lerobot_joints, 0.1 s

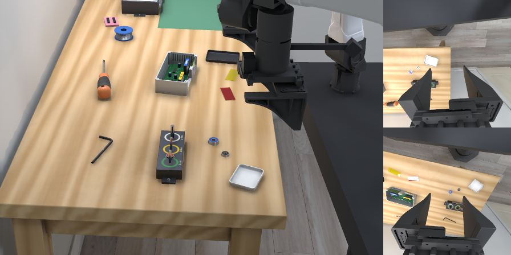R joints 26 8 86 88 92 25, 287 -178 223, 0 -4 -100, -2 100 -4, 75. L joints 43 20 73 89 90 43, 271 65 213, -3 3 -100, 0 100 3, 75. Camera 516 1001 791, -6 -84 -54, -100 5 3
{"right_j1.pos": 25.8, "right_j2.pos": 7.5, "right_j3.pos": 85.9, "right_j4.pos": 87.7, "right_j5.pos": 92.3, "right_j6.pos": 24.8, "right_grip.pos": 100, "left_j1.pos": 42.9, "left_j2.pos": 19.7, "left_j3.pos": 73.2, "left_j4.pos": 89.5, "left_j5.pos": 90.3, "left_j6.pos": 42.8, "left_grip.pos": 100}

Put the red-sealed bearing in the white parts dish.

{"right_j1.pos": 25.8, "right_j2.pos": 7.5, "right_j3.pos": 85.9, "right_j4.pos": 87.7, "right_j5.pos": 92.3, "right_j6.pos": 24.8, "right_grip.pos": 100, "left_j1.pos": 42.8, "left_j2.pos": 19.6, "left_j3.pos": 73.7, "left_j4.pos": 89.4, "left_j5.pos": 90.3, "left_j6.pos": 42.8, "left_grip.pos": 100}
